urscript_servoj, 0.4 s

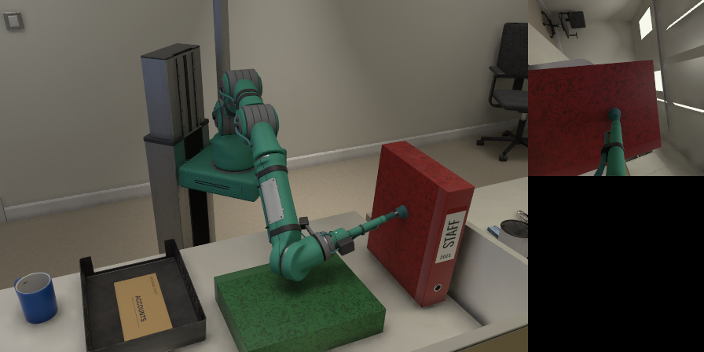R joints 52 46 45 39 50 129 -86, 679 -310 218, 70 68 22, -16 -16 97, 0. Torso joints 497. Camera 770 -1370 824, -36 82 -45, 92 40 -1
servoj([0.9047, 0.8077, 0.7870, 0.6887, 0.8657, 2.2518, -1.4968])
rq_move(255)
set_torso([0.497])

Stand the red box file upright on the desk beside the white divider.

servoj([0.8993, 0.8168, 0.7891, 0.6812, 0.8715, 2.2634, -1.5160])
